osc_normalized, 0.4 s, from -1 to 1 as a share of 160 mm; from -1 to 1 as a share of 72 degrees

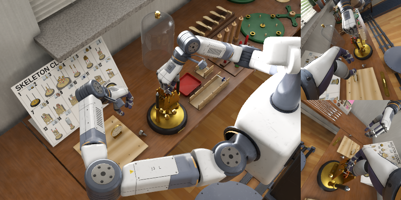R 470 24 240, 0 0 -100, 10 100 0, 0, tips 15 39 124, 16 55 125, 7 45 63, -10 42 56, -22 42 51. L 504 233 285, -17 -5 -98, -26 96 0, 25, tips 15 -27 124, 24 -67 125, 7 -67 125, -10 -41 66, -22 -39 59. Base. Camera -87 645 1322, 43 -40 -81, -70 -71 -2

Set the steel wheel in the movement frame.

[0.008, -0.009, -0.034, 0.005, 0.005, -0.007, 0.99, 0.000, 0.000, 0.000, 0.000, 0.000, 0.000, 0.000, 0.000, 0.000, 0.000, 0.000, 0.000, 0.000, 0.000, 0.000, 0.000, 0.000, 0.000, 0.000, 0.000, 0.000, 0.47, 0.000, 0.000, 0.000, 0.000, 0.000, 0.000, 0.000, 0.000, 0.000, 0.000, 0.000, 0.000, 0.000, 0.000, 0.000, 0.000, 0.000, 0.000]
